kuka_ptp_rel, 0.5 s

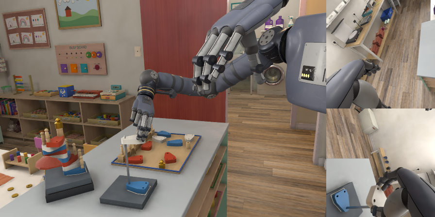R joints 34 48 -22 91 87 -70 -75, 581 -277 222, 41 6 -91, 11 99 12, 42, tips 14 18 124, 24 76 126, 7 75 125, -10 43 56, -22 42 51. L joints 97 47 -67 114 72 -98 61, 520 178 465, 0 0 -100, -100 0 0, 96, tips 15 12 123, 21 -106 124, 4 -106 125, -13 -107 122, -28 -104 102. Torso joints 794. Base. Camera 760 546 541, -30 -92 -26, -95 32 -5

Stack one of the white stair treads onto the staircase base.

R: PTP_REL {A1 -5.37, A2 -3.41, A3 -0.97, A4 -5.86, A5 -1.19, A6 5.41, A7 -8.32}
R: GRIP(27.1)
